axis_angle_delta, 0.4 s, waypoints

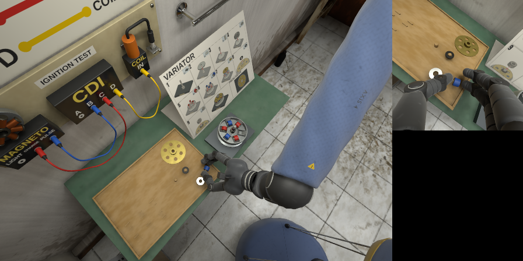R 689 -19 41, 68 12 -73, 44 -86 27, 20, tips 0 -22 177, 15 21 178, -15 20 178. Base. Camera 643 141 750, 22 -32 -92, -77 -64 4

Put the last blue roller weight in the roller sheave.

position: 0.0 0.0 -0.3; rotation: 0.59 -0.50 0.64 0.2; gripper: 2.0; thumb: 0.0 0.0 0.0; index: 0.0 0.0 0.0; middle: 0.0 0.0 0.0
base: 0.0 0.0 0.0
